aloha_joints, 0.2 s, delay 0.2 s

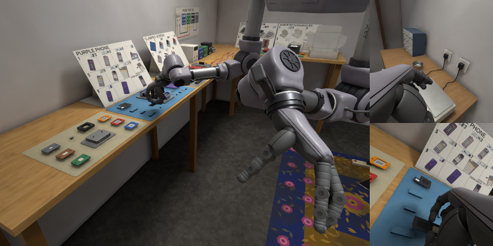R joints -3 0 92 -32 -69 66, 437 -351 40, 5 3 -100, 51 -86 0, 7, tips 15 31 108, 22 61 109, 5 45 63, -12 42 56, -28 39 51. L joints -9 3 116 -46 -91 126, 386 430 206, 60 28 -75, 47 -88 5, 96, tips 15 12 123, 26 -105 124, 5 -106 125, -16 -106 122, -40 -102 103. Torso joints 781. Base. Camera 586 612 457, -26 -84 -48, -95 30 -1
[-0.153, 0.059, 2.032, -0.797, -1.592, 2.206, 1.00, 0.015, 0.012, 0.123, 0.026, -0.105, 0.124, 0.005, -0.106, 0.125, -0.016, -0.106, 0.122, -0.040, -0.102, 0.103, -0.053, -0.005, 1.606, -0.565, -1.202, 1.160, 0.07, 0.015, 0.031, 0.108, 0.022, 0.061, 0.109, 0.005, 0.045, 0.063, -0.012, 0.042, 0.056, -0.028, 0.039, 0.051, 0.781, 0.000, 0.000, 0.000]

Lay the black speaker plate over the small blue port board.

[-0.153, 0.059, 2.031, -0.798, -1.592, 2.206, 1.00, 0.015, 0.012, 0.123, 0.026, -0.105, 0.124, 0.005, -0.106, 0.125, -0.016, -0.106, 0.122, -0.040, -0.102, 0.103, -0.197, 0.243, 1.737, -0.327, -1.188, 1.176, 0.00, 0.016, 0.037, 0.105, 0.022, 0.055, 0.106, 0.005, 0.045, 0.063, -0.012, 0.042, 0.056, -0.028, 0.040, 0.050, 0.781, 0.000, 0.000, 0.000]
